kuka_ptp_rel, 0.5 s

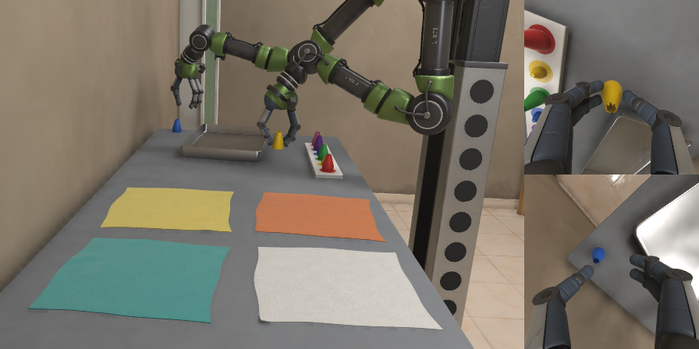R joints 7 34 70 -19 -69 -151, 717 -335 108, 0 1 -100, -82 58 1, 50, tips 0 -34 145, 12 33 146, -12 33 146. L joints -27 -11 126 -25 -82 -143, 411 106 87, 1 0 -100, 97 24 1, 25, tips 0 23 145, 12 -19 147, -12 -20 147. Torso joints 675. Base. Camera 490 1510 397, -3 -96 -28, -100 1 5

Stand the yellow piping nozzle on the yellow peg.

R: PTP_REL {A1 0.00, A2 0.05, A3 -0.11, A4 -0.01, A5 0.04, A6 0.02}
L: PTP_REL {A1 -11.59, A2 -8.50, A3 6.44, A4 -3.98, A5 -1.48, A6 6.99}
L: GRIP(10.5)
